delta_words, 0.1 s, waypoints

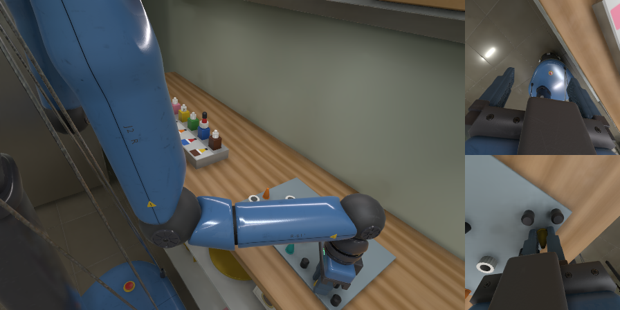R 249 532 288, 0 100 0, -22 0 -97, 18. L -418 439 882, 0 100 4, 98 1 -19, 94. Base. Camera 555, 6 57 82, 100 -10 0

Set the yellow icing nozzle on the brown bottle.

R left 4 up 25 away 10 close 3 L right 0 B500500500
